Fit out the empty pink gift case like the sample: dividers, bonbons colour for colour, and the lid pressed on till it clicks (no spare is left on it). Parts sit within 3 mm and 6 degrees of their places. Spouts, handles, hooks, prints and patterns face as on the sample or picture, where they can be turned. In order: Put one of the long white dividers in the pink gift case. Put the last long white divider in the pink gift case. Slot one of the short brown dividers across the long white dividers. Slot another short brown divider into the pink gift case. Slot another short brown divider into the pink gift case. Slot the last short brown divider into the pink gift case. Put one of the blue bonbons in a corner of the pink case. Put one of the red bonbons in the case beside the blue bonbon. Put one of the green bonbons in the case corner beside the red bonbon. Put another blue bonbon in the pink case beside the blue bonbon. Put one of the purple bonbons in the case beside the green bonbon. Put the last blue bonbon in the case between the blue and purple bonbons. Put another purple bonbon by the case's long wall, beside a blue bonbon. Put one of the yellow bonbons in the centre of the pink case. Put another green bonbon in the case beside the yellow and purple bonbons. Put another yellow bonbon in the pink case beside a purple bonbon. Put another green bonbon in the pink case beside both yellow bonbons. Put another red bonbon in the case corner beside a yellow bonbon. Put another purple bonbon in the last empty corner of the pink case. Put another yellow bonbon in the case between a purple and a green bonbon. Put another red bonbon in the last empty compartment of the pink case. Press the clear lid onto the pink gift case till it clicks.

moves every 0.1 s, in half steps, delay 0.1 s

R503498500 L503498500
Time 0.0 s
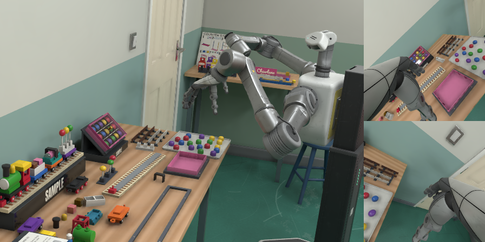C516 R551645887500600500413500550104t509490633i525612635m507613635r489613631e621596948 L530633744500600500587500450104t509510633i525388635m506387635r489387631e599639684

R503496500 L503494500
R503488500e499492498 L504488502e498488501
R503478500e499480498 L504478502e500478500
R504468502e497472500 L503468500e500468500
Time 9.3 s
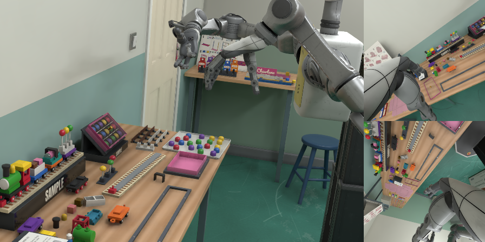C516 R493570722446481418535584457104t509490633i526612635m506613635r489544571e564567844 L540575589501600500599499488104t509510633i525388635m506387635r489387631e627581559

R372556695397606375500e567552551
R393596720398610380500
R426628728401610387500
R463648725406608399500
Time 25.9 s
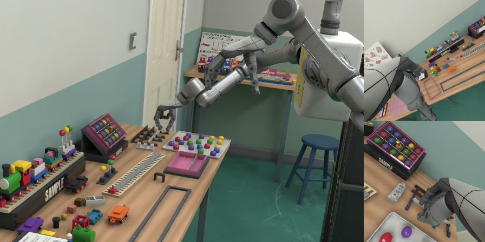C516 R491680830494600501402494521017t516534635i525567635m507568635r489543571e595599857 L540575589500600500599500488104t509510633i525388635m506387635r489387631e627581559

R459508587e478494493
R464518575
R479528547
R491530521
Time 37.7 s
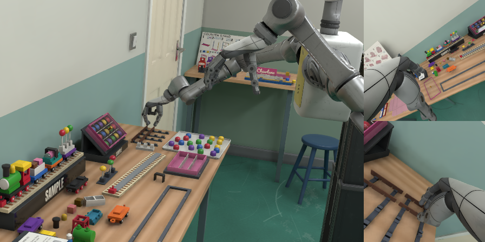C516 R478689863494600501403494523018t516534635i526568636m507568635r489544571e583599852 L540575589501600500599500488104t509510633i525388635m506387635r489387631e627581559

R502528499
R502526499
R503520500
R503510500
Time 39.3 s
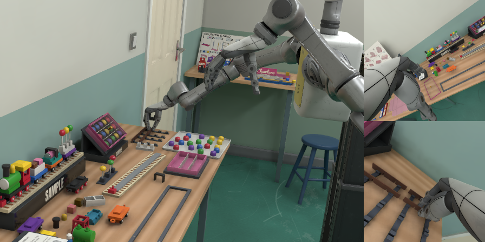C516 R477692863494600502403493522000t517542635i526557635m507557636r489544571e583601850 L540575589501600500599499488104t509510633i525388635m506387635r489387631e627581559

R506432498t502520493i498493497m499495496r500500497
R512430487500494500500t502519493i498492497m499493496r500500497
R516440473499488498500t502517494r500500497
R523462459499478498500t501516494i497491497r500500497
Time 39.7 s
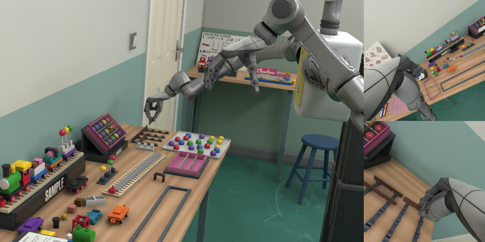C516 R479678860494600502402493518000t518545634i526557636m506558635r489544567e587590856 L541575589501600500599499488104t509510633i525388635m506387635r489387631e627581559

R533482446500470500500t501516494r500500497
R536494438500466500500t501516494i497490496r500501497
R538498434499464498500t501516494i498490496r500501497
R540500432497464500500t501517494r500501497
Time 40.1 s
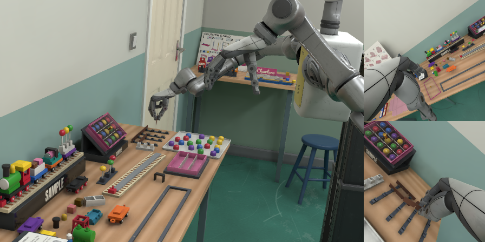C516 R486676847493600501400494494000t518545634i525557636m506558634r489545563e591585860 L540575589501600500599499488104t509510633i525388635m506387635r489387631e627581559

R540500432497464500500t501517493m500494497
R538500431499462498500t501517493r500501498
R538500431499462498500t501517493
R540500432499464498500t501517493r500501499
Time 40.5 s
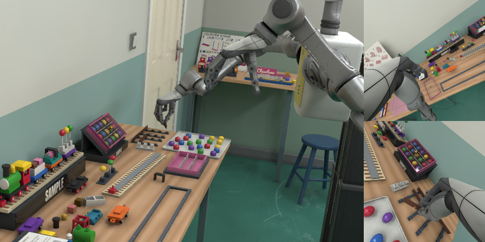C516 R494676832494600499406494467000t518545634i526557636m507558634r489546561e592579861 L540575589501600500599499488104t509510633i525388635m506387635r489387631e627581559

R540502432499464498500t501517493
R538500431499464498500t501517493
R538500431497464500500t500517493
R540500432497464500500t500517494
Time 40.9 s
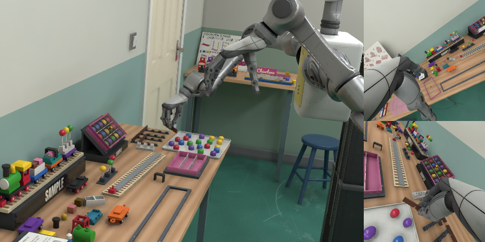C516 R503676818494600497418494443000t518545634i526557636m507558634r489546560e589573860 L540575589501600500599499488104t509510633i525388635m506387635r489387631e627581559

R540500432500464500500t500517494
R538500431500464500500t500517493
R540500429499464498500t500517493
R538500431499464498500t500517493
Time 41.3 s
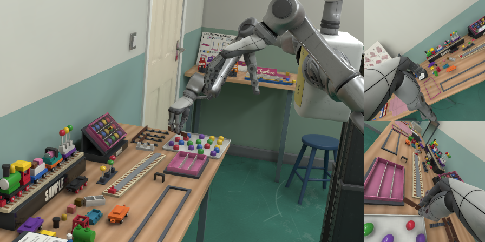C516 R511676803495600495436493423000t518545634i526557636m507558634r489546560e583566857 L540575589501600500599499488104t509510633i525388635m506387635r489387631e627581559

R537500432499464498500t500516493
R538500434499464498500t500516494
R538500434502464499500t500517494
R537504435502464499500t500517494
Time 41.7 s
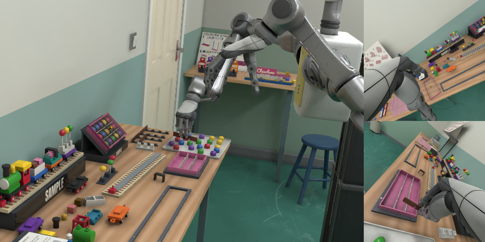C516 R519676788497600495459494409000t518544634i526557636m507558634r489546560e573561851 L540575589501600500599499488104t509510633i525388635m506387635r489387631e627581559

R532510442499466498500t500517494
R525526455499474498500t500517493
R518542472499486498500t500517493
R511546488t500517493
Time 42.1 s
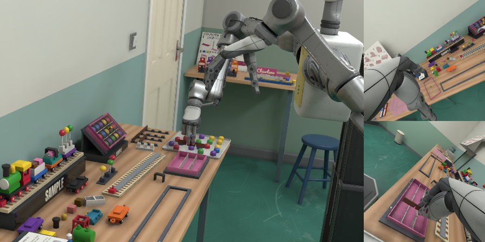C516 R525682778499600494477494403000t518545634i526557636m507558634r489546560e565564844 L540575588501600500599499488104t509510633i525388635m506387635r489387631e627581559

R504538499t500516494
R501520502t499516494m499494498
R503506500t499517494
Rt499517493
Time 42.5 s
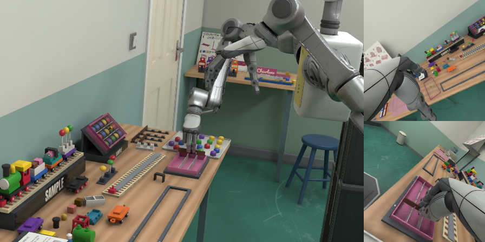C516 R525687778499600494477494403000t518544634i526557636m506558635r489546560e564569844 L540575589501600500599500488104t509510633i525388635m506387635r489387631e627581559

Rt499517494m500494497
Rt499517494
R501502502500502506500t499516494
R497504503498504510500t499517493
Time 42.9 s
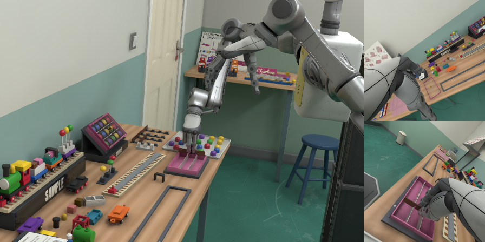C516 R525687777497600494477494403000t517544635i526557636m507558635r489546560e566570845 L540575588501600500599499488104t509510633i525388635m506387635r489387631e627581559

R500504503t499517493
R503504503500502503500t499517493
R504506502t499516494
R504504499t499516494
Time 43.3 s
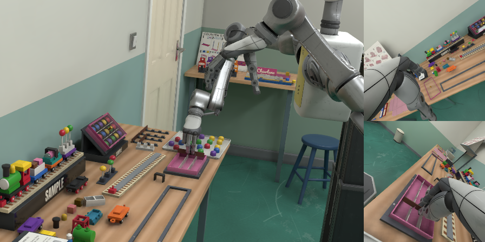C516 R525689778494600493475492403000t518544634i526557636m507558635r489546560e569574848 L540575589501600500599500488104t509510633i525388635m506387635r489387631e627581559

R504504499500500497500t499516494
R503506500498500494500t499517494
R500506503498500494500t499517494
R500508503t499517493
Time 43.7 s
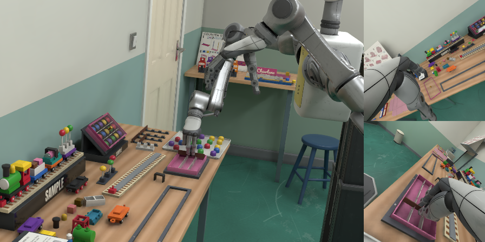C516 R525690778498600493475492403000t517544635i526557636m507558635r489546560e566573845 L540575589501600500599500488104t509510633i525388635m506387635r489387631e627581559

R500510500t499517493
R501510502t499517493
R503510503t498516494i498491497
R503510503t498516494
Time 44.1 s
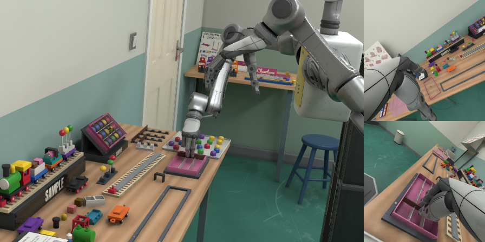C516 R525693778498600493475492403000t518545634i526557636m507558635r489546560e566575845 L540575589501600500599500488104t509510633i525388635m506387635r489387631e627581559

R501510502t498516494
R502510499t498516493
R503510500t498516493
R501506502t498517493
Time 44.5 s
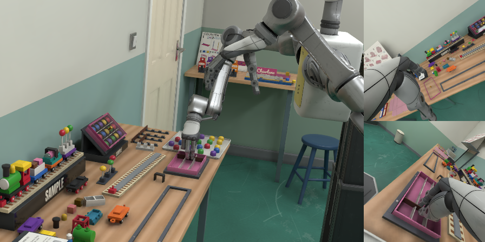C516 R525695778498600493475492403000t517544634i526557636m507558635r489546560e566577844 L540575589501600500599499488104t509510633i525388635m506387635r489387631e627581559

Rt498517494
Rt498517494
Rt498517494
Rt498517493
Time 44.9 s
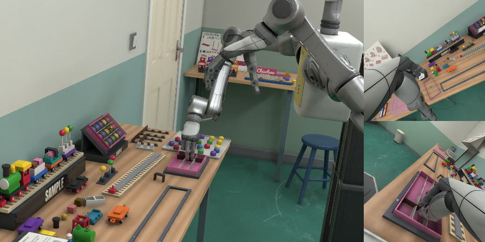C516 R524695778498600493475492403000t517544634i526557636m507558635r489546560e566578844 L540575589501600500599500488104t509510633i525388635m506387635r489387631e627581559

Rt499509497i499496498m500497498
Rt500500499i500499500m500499500
Rt500499500i500501500m500501500
hold
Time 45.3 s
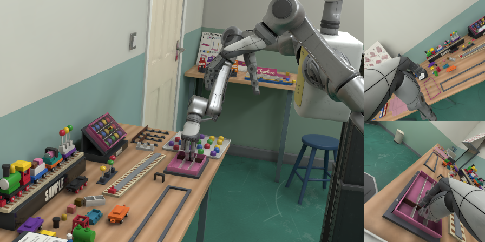C516 R524695778498600493475492403000t517542634i526557636m507559635r489546560e566578844 L540575589501600500599499488104t509510633i525388635m506387635r489387631e627581559

Rt500500499i500501500m500501500
Rt500499500i500502500m500502500
Rt499496500i500506500m500505500r500500501
Rt499494500i499507499m500506500r500498505
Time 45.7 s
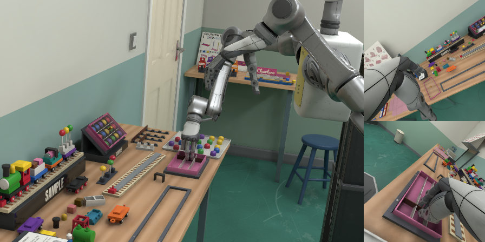C516 R524695778498600493475492403004t517541634i526560636m507561635r489546560e566578844 L540575589501600500599499488104t509510633i525388635m506387635r489387631e627581559

Rr500499506
Rm500501500r500499506
Rr500499506
hold
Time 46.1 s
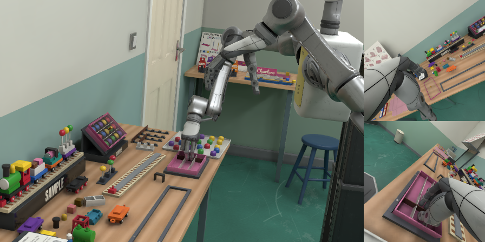C516 R524695778498600493475492403013t516536634i525566635m507565635r489544568e566578844 L540575589501600500599499488104t509510633i525388635m506387635r489387631e627581559

R503490500500504500500t500498500i500502500m500503500r500499503
R503472500500512500500
R503456503499522498500t500498500
R500444506499530498500
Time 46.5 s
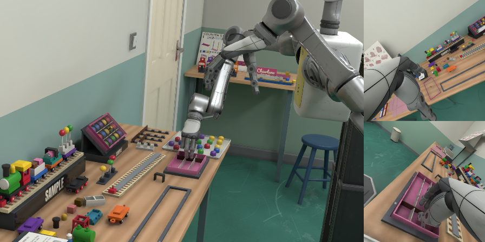C516 R524690778498600493466492406017t516534634i525567635m507568635r489543571e571577849 L540575589501600500599499488104t509510633i525388635m506387635r489387631e627581559

R492446512500534500500
R483456523501534502500
R472470535500536500500
R461482544500536500500
